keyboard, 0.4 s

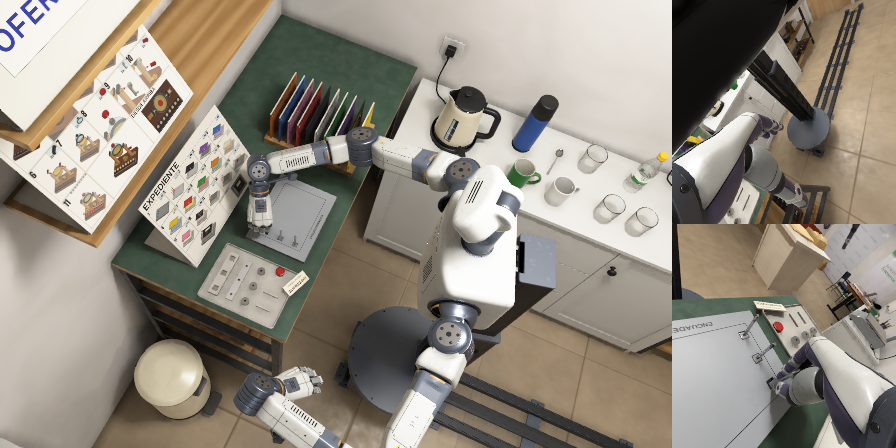R -67 1651 821, -1 100 -1, 11 -1 -99, 0, tips 15 37 124, 16 54 126, 7 43 69, -10 41 61, -22 40 55. L 46 1491 263, 0 100 0, -91 0 -42, 96, tips 15 12 123, 21 -106 124, 4 -106 125, -13 -107 122, -28 -104 102. Camera 1703, 9 89 45, 100 -10 0

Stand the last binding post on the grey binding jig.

R> f2 k1
